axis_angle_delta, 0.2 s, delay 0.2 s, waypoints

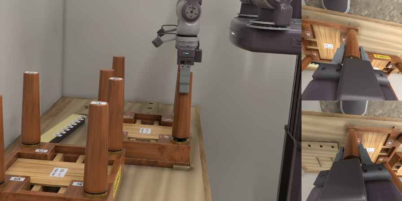R 303 -22 1101, -1 -1 -100, -25 97 0, 45. L 301 272 1100, -2 0 -100, 3 100 0, 45. Base. Camera 329 1748 1391, 5 -97 -22, -100 -6 6

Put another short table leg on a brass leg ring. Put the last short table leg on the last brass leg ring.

right position: 0.0 0.0 0.0; rotation: -0.01 -0.02 -1.00 34.1; gripper: 3.0
left position: 0.0 0.0 0.0; rotation: -0.01 -0.03 -1.00 34.6; gripper: 3.0
base: 0.1 0.0 0.0
